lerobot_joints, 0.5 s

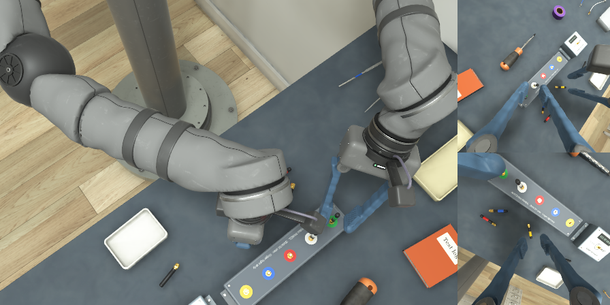R joints 70 4 -58 48 97 -121 24, 674 -68 83, -1 0 -100, 80 -60 0, 30. L joints 71 16 -59 56 98 -88 15, 742 62 137, 25 -40 -88, -70 -71 12, 24. Camera 801 -167 821, -33 18 -93, 48 88 0
{"right_j1.pos": 70.5, "right_j2.pos": 4.2, "right_j3.pos": -58.5, "right_j4.pos": 47.8, "right_j5.pos": 96.9, "right_j6.pos": -120.8, "right_j7.pos": 24.1, "right_grip.pos": 24, "left_j1.pos": 71.1, "left_j2.pos": 16.0, "left_j3.pos": -58.6, "left_j4.pos": 56.2, "left_j5.pos": 98.4, "left_j6.pos": -88.2, "left_j7.pos": 14.7, "left_grip.pos": 20}

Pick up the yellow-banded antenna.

{"right_j1.pos": 69.7, "right_j2.pos": -0.6, "right_j3.pos": -59.3, "right_j4.pos": 40.5, "right_j5.pos": 90.9, "right_j6.pos": -113.6, "right_j7.pos": 18.8, "right_grip.pos": 24, "left_j1.pos": 57.1, "left_j2.pos": 30.7, "left_j3.pos": -52.0, "left_j4.pos": 82.0, "left_j5.pos": 79.3, "left_j6.pos": -62.2, "left_j7.pos": 41.2, "left_grip.pos": 20}
